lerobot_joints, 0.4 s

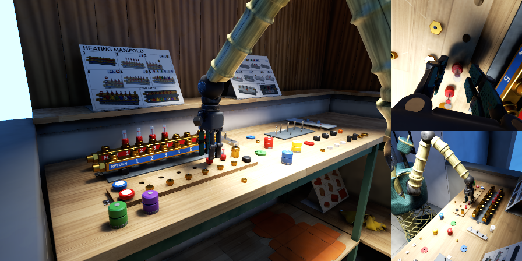R joints 157 2 -34 119 16 -42 -83, 551 -501 942, 0 0 -100, 62 -79 0, 44. Torso joints 494. Base. Camera 555 281 1218, 6 -97 -25, -100 -6 0
{"j1.pos": 157.2, "j2.pos": 2.4, "j3.pos": -34.3, "j4.pos": 119.0, "j5.pos": 16.4, "j6.pos": -41.8, "j7.pos": -83.4, "grip.pos": 40, "t1.pos": 493.5, "forward.pos": 0.0, "left.pos": 0.0, "turn_left.pos": 0.0}

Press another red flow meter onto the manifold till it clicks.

{"j1.pos": 156.6, "j2.pos": 3.0, "j3.pos": -34.0, "j4.pos": 119.3, "j5.pos": 16.5, "j6.pos": -40.7, "j7.pos": -83.4, "grip.pos": 40, "t1.pos": 493.7, "forward.pos": 0.1, "left.pos": 0.0, "turn_left.pos": 0.0}
